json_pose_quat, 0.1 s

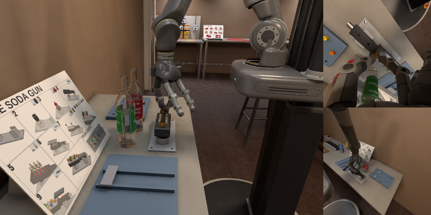R 421 90 133, 0 1 -100, -77 64 0, 7, tips 0 -16 176, 30 125 157, 0 14 178, -30 123 159. Base. Camera 298 879 451, 15 -91 -39, -98 -17 2
{"arm": {"position": [0.421, 0.090, 0.133], "rotation": [0.001, -0.425, 0.905, 0.002], "gripper": 0.007, "thumb": [0.000, -0.016, 0.176], "index": [0.030, 0.125, 0.157], "middle": [0.000, 0.014, 0.178], "ring": [-0.030, 0.123, 0.159]}, "base": [0.000, 0.000, 0.000]}

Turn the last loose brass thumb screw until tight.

{"arm": {"rotation": [0.000, -0.634, 0.773, 0.002], "thumb": [0.000, -0.017, 0.175], "index": [0.030, 0.124, 0.157], "ring": [-0.030, 0.125, 0.156]}}
